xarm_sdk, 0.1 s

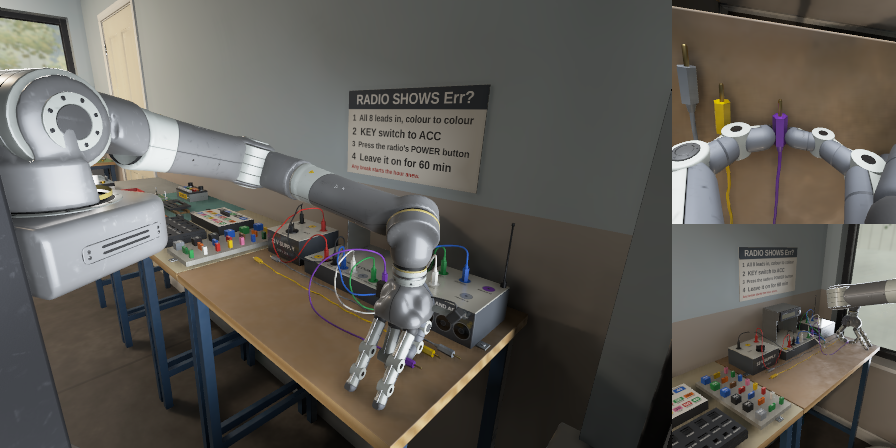R 339 -435 864, 0 0 -100, -93 37 0, 9, tips 0 -21 158, 30 121 160, 0 11 160, -30 120 161. Base. Camera -263 -507 1323, 90 32 -29, 34 -94 1
arm.set_servo_cartesian([338.8, -435.2, 863.5, -180.0, -0.1, -112.0])
arm.set_gripper_position(51)
arm.move_thumb(0.0, -21.2, 157.7)
arm.move_index(30.3, 121.4, 159.8)
arm.move_middle(0.0, 11.3, 159.8)
arm.move_ring(-30.3, 119.7, 161.3)
base.move(0.0, 0.0, 0.0)

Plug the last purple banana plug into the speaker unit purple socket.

arm.set_servo_cartesian([333.8, -432.7, 867.0, -179.9, -0.1, -112.5])
arm.set_gripper_position(0)
arm.move_thumb(0.0, -18.1, 156.6)
arm.move_index(30.3, 114.7, 165.1)
arm.move_middle(0.0, 5.8, 157.8)
arm.move_ring(-30.3, 116.8, 163.8)
